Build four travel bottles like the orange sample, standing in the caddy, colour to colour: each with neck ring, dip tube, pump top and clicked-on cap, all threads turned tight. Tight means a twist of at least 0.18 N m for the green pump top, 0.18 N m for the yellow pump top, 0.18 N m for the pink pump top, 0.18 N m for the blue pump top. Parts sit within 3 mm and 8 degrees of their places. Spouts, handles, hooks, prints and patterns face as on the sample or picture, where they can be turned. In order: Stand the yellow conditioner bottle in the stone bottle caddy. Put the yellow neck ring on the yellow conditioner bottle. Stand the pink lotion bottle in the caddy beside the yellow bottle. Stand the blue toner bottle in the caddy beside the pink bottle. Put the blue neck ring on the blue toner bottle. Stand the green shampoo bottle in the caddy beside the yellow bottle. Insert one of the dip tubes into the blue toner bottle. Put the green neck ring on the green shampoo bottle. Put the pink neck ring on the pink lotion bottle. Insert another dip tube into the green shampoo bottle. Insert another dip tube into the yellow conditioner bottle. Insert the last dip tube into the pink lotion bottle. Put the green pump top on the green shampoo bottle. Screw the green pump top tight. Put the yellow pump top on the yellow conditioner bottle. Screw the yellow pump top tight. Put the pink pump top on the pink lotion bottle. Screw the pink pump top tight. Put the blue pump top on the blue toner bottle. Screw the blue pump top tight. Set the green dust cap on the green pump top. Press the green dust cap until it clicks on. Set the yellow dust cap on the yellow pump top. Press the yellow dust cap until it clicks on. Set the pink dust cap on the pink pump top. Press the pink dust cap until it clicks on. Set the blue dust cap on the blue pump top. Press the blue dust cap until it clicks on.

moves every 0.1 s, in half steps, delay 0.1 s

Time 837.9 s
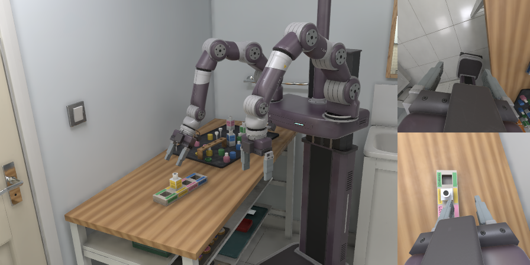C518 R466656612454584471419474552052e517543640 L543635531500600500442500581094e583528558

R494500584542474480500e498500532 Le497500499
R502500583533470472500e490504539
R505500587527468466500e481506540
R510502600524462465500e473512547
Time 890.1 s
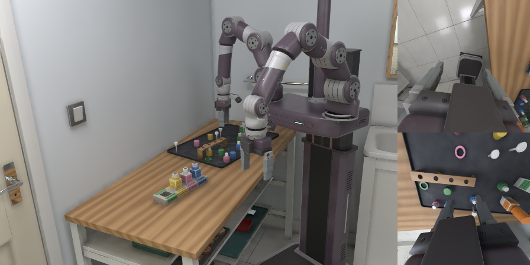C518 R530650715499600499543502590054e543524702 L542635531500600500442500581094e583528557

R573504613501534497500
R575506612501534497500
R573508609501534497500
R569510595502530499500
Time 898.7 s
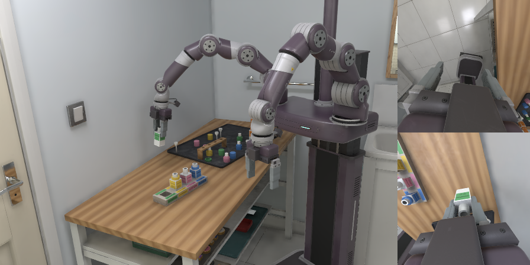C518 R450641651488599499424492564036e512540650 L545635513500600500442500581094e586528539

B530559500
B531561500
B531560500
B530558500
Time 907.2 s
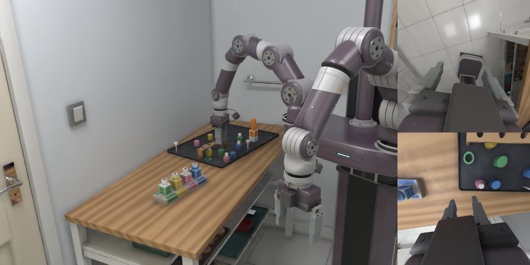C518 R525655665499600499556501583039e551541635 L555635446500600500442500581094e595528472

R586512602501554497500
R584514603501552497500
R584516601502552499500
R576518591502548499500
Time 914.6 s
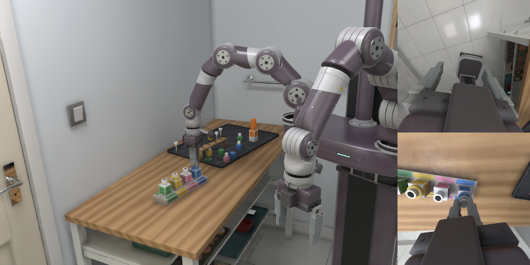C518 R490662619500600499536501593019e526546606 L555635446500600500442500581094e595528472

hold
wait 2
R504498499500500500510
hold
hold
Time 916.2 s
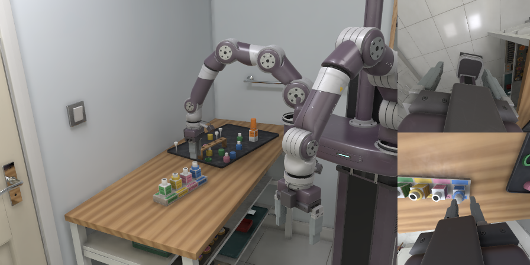C518 R492655625500600499549501587044e530541609 L555635446500600500442500581094e595528472

R532500624500590500525
R532506624503592501500
R529512619508586510500
R525512614516580522500
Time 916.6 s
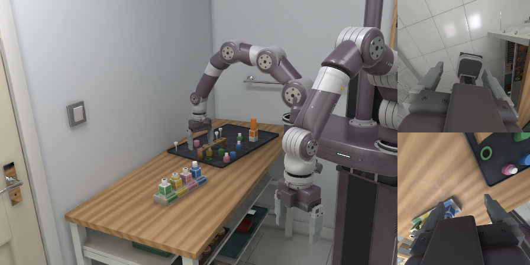C518 R498655650499600499591501541094e535545623 L555635446500600500442500581094e595528472

R520512607525572538500
R513510597533564550500
R507506573530546545500
R507502554520532536500
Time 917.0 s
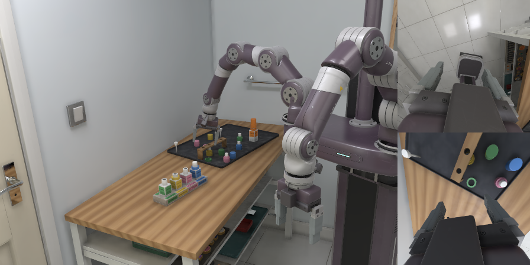C518 R501658673479596520597523490094e543547631 L555635446500600500442500581094e595528472

R506504544516524529500
R508504537513522527500
R508502537511520528500e553576462 Le500498500
R508504537508520531500e552580466 Le500496500
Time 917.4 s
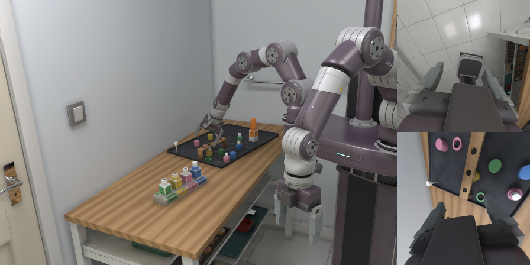C518 R503660684463585538583548473094e555561625 L555635446500600500442500581094e595528472

R505506534504518532500
R505504534502516531500e536570482 Le500498500
R507508535497516530500
R508518537490518527500e510538524
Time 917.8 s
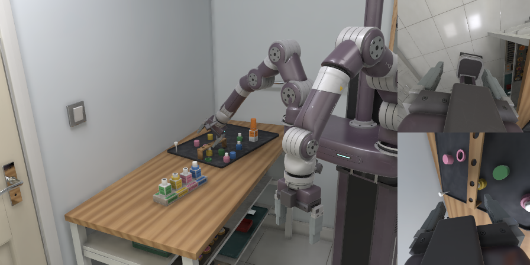C518 R504661691452576545569564465094e562573621 L555635446500600500442500581094e595527472

R509524533488516521500e499520536
R506522519493508511500
R503518503
hold
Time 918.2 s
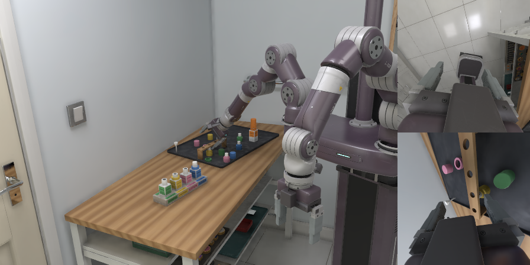C518 R505666697446571545555570454094e563579626 L555635446500600500442500581094e595527472

hold
hold
hold
hold
hold
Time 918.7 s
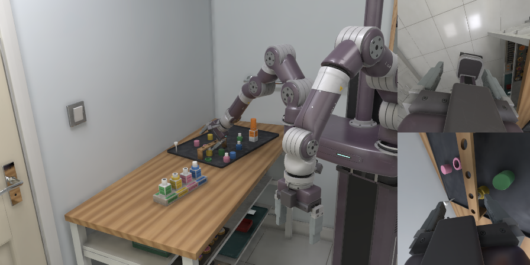C518 R505667697446571545555570455094e563580626 L555635446500600500442500581094e595527472

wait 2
R504502499501502502500
R504506501
R504512501e496506506
R502516499
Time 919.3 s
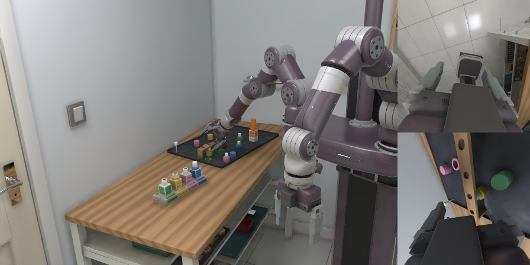C518 R505668697446571546554571454094e563582626 L555635446500600500442500581094e595527472

R501526497
R502528499
R502520499e494512508
R502510499e494502508
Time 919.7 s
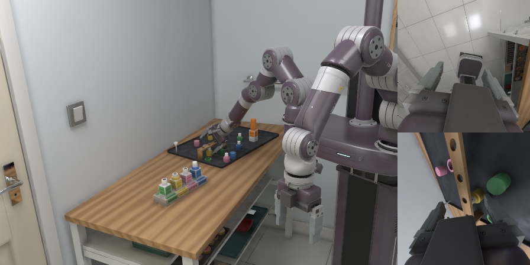C518 R505673697446571546554571454094e563586627 L555635446500600500442500581094e595527472

R499502503
R496500506
R490496509
R489498510
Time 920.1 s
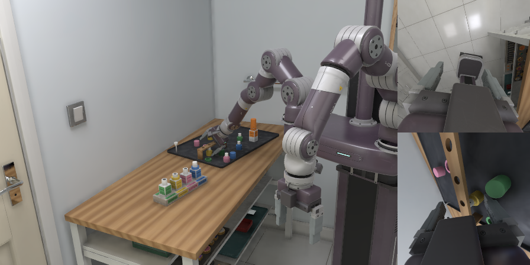C518 R504675698446571546554571454094e561586629 L555635446500600500442500581094e594527472

R487498511
R485496513
R485496513
R485496513
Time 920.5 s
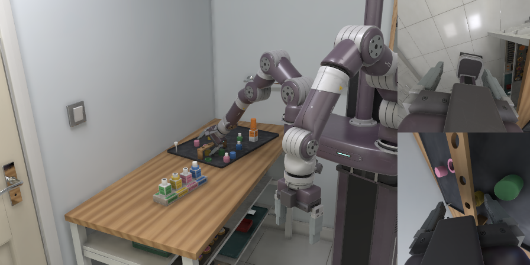C518 R501675701446571546554571454094e559587631 L555635446500600500442500581094e594527472

R487496513
R490498509
R492496507
R495498504
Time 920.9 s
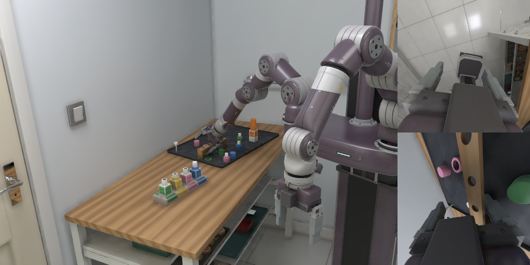C518 R498675704446571546554571454094e557587634 L555635446500600500442500581094e594527472

hold
hold
hold
R509488495
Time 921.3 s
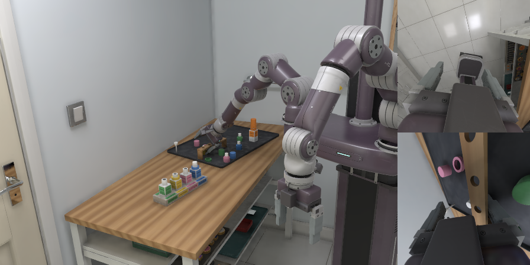C518 R497675704446571546554571454094e556587634 L555635446500600500442500581094e594527472

R517480488
R525468481
R532460475
R530460475
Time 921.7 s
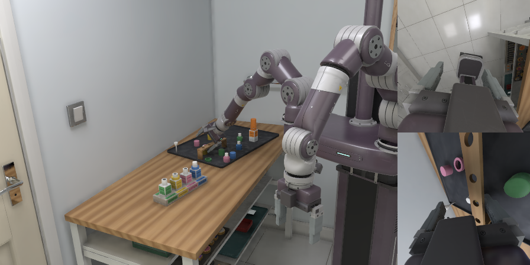C518 R501670701446571546554571454094e558584632 L555635446500600500442500581094e594527472

R525468479
R513470487499500498500
R504470494503498495500
R496478495513490483500
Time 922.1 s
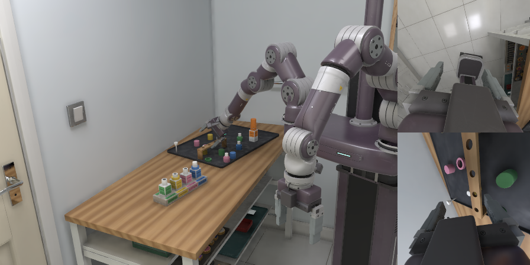C518 R504663698447571546554571455094e562576628 L555635446500600500442500581094e594527472

R491490492522480472460
R490498489519474462460
R494502487509474457463 Le506506504
R496502489502476455500
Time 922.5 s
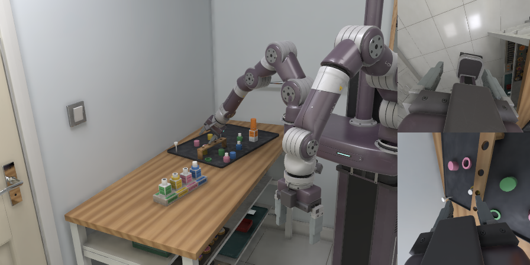C518 R502662696456576548575560473054e559572626 L555635446500600500442500581094e594527472

R498500488496478463500
R499500490494480475500
R501502489492482482500
R504498492494488487500
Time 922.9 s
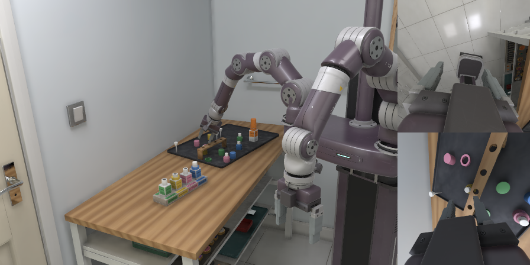C518 R501663694468586540590540485045e547559636 L555635446500600500442500581094e595527472

R504496494498494494500
hold
hold
hold
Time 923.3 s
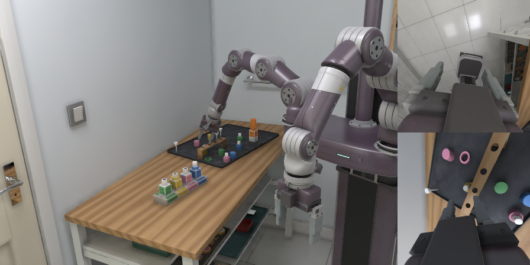C518 R501663693471588537593536489045e544555640 L555635446500600500442500581094e595528472

hold
R502496499500498500500
R503490497503480497500
R504484492506460494500
R504484488508448491500
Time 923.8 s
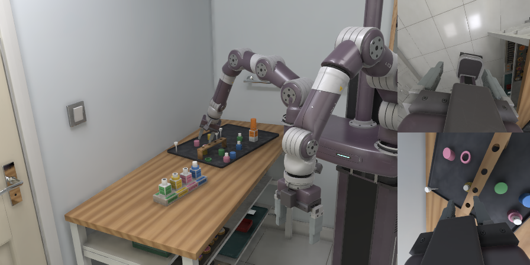C518 R501662693469588535594534498045e545554640 L555635446500600500442500581094e595528472

R505488484506444487500
R508494480508440485500
R511498477508436485500
R511500477508434485500
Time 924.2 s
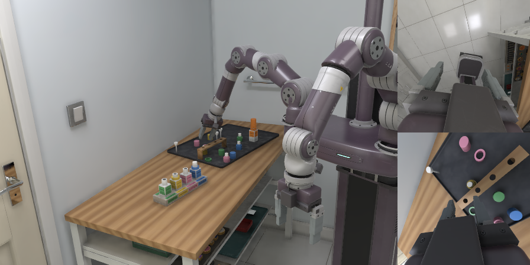C518 R502660690464590527590526534045e547552641 L555635446500600500442500581094e595528472

R513504475510432484500
R515510474510432484500
R515512474510432484500
R515514474509432482500
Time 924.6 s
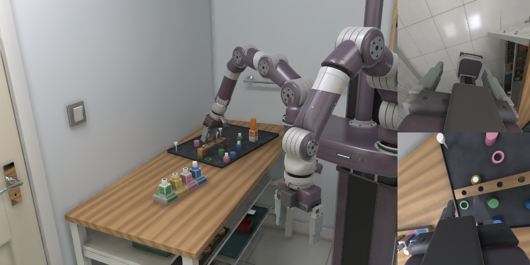C518 R504661685464592514564513576045e548552642 L555635446500600500442500581094e595528472

R513516477507432483500
R513518481506434485500
R511520484506438485500
R510520486506442487500
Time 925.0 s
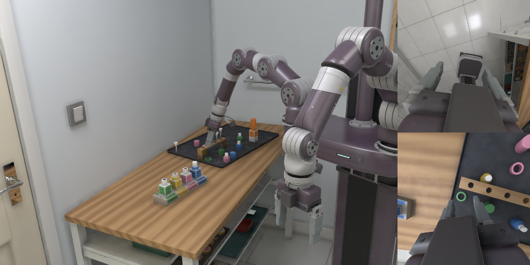C518 R507665680471596503520503598045e548555643 L555635446500600500442500581094e595528472

R508518491503448491500
R504510494501468496500
R504502499
hold
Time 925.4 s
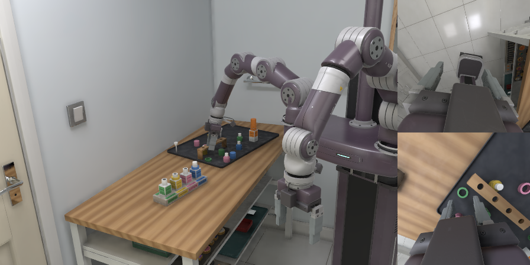C518 R508669679478598496484500599045e546559644 L555635446500600500442500581094e595528472

hold
hold
hold
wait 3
R499502498501500496468
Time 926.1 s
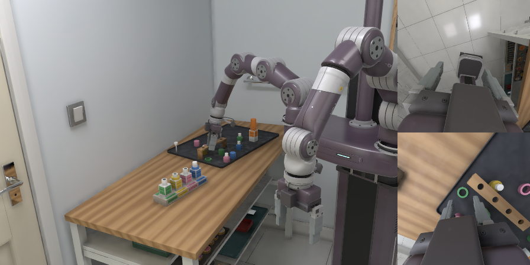C518 R508669679478597496484500599045e546559644 L555635446500600500442500581094e595528472

R499508496501500491500
R496514495504500486500
R492518496505500484500
R490524495503500478500
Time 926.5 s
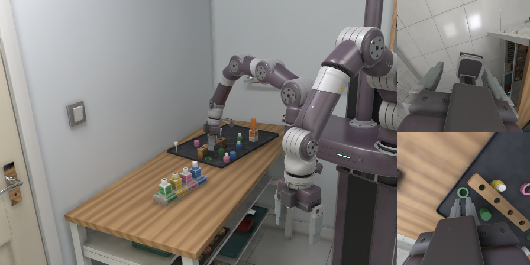C518 R507671678484599497484500599013e544561643 L555635446500600500442500581094e595528472

R489530493505500475500
R494530496505500482500
R499530498
R502526499
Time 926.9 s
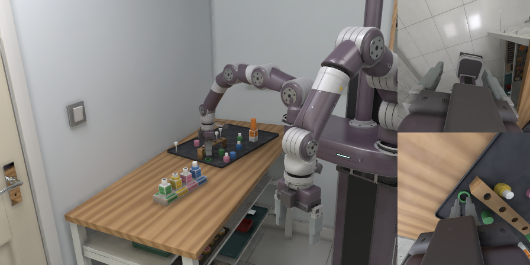C518 R505678677500600500484500599013e538570641 L555635446500600500442500581094e595527472

R504522499
R502516499
R502510499
R502506499
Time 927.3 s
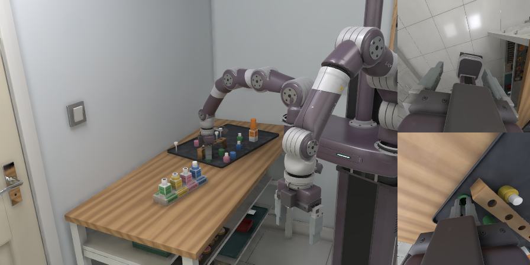C518 R505683677500600500484500599013e537575641 L555635446500600500442500581094e595527472

hold
hold
R504506499
R508506499
R515506499
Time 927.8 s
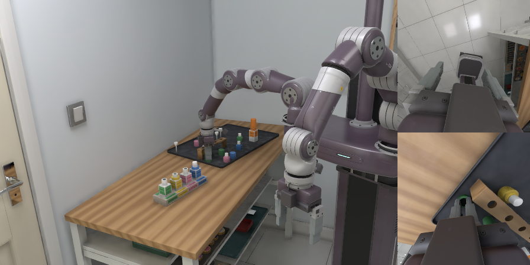C518 R505683677500600500484500599013e537575641 L555635446500600500442500581094e595528472

R523506499
R531506498
R535506497
R533506498
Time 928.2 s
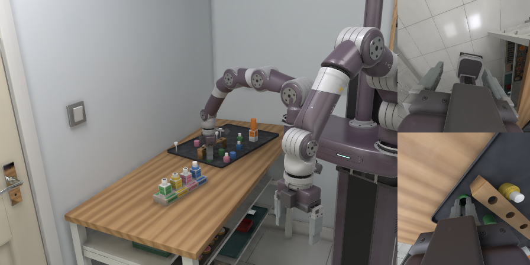C518 R508683677499600500484500599013e539573642 L555635446500600500442500581094e595527472

R531506498
R527506498
R520506498
R516504499
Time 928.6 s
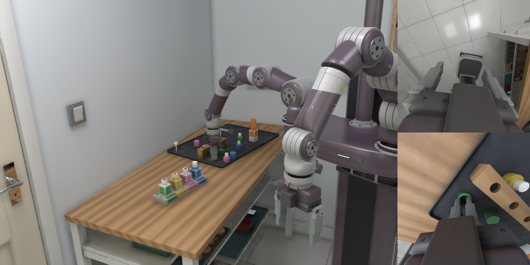C518 R512683677499600500484500599013e541571643 L555635446500600500442500581094e595527472

R512498498
R508488499
R504474499
R504466499500500500539
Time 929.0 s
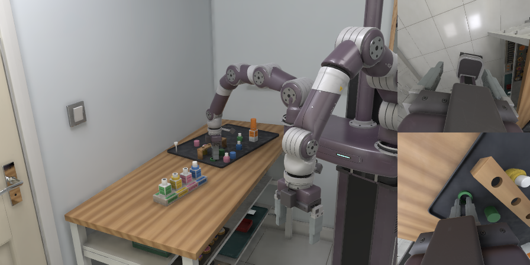C518 R514682677500600500484500599013e541570643 L555635446500600500442500581094e595528472

R504472499
R504482499
hold
R500496500
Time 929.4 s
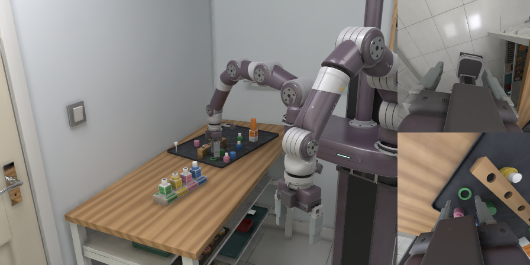C518 R514677677500600500484500599052e542565642 L555635446500600500442500581094e595528472

hold
hold
hold
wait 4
R496512501
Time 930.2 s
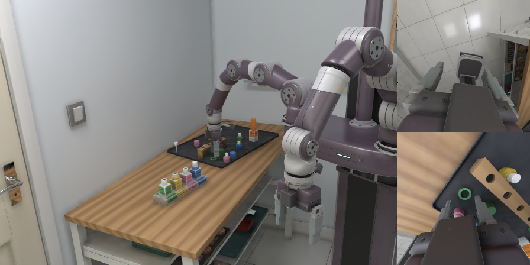C518 R514677677500600500484500599052e542565642 L555635446500600500442500581094e595528472

R490524503
R489532504
R490532503502500499500
R496522499
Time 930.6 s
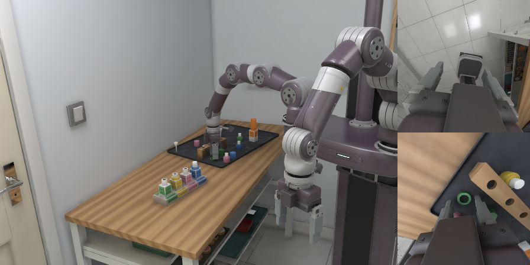C518 R512681678500600500484500599052e540570643 L555635446500600500442500581094e595527472

R499510498
hold
hold
R503498501500500500477
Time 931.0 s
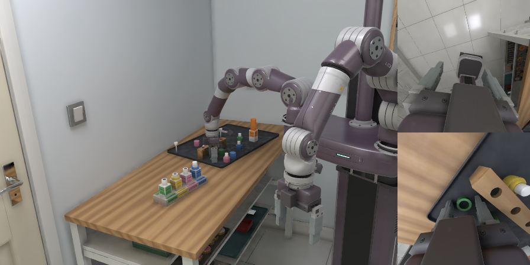C518 R511685678500600500484500599052e540574643 L555635446500600500442500581094e595528472

hold
hold
R502498499500500500494
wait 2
R503484497
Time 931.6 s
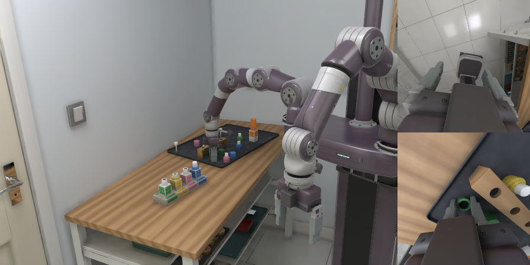C518 R511685678501600500484500599033e540574643 L555635446500600500442500581094e595528472

R503466495
R499446484
R496432468498498501500
R490426438498496501500
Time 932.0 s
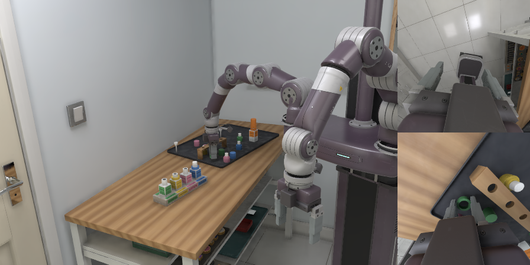C518 R511679677500600501484499599033e540568641 L555635446500600500442500581094e595528472

R483428409498494501500
R480438389499494498500e474416441 Le500502500
R478448383497494499500
R478458381497494499500
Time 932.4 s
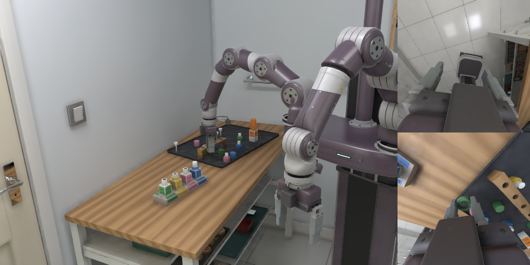C518 R507665660500600501480499598033e536549631 L555635446500600500442500581094e595528472

R477464379498494501500
R476466375498492501500
R478470375498492501500
R478476375497494499500
